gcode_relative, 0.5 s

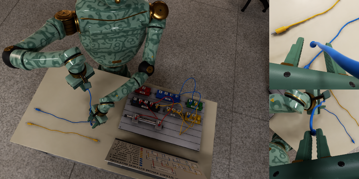R 410 -200 1234, 11 7 -99, 55 -84 0, 10. L 483 -216 896, 20 -50 -84, -93 -37 0, 41. Base. Camera 831 -144 2083, -39 17 -90, 23 97 9

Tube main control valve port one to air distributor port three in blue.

T1 G91 G1 X0.3 Y0.5 Z-0.6 A0.0 B0.0 C0.0 S0.2
T2 G91 G1 X2.8 Y-3.4 Z2.8 A-1.7 B-0.7 C0.0 S0.9
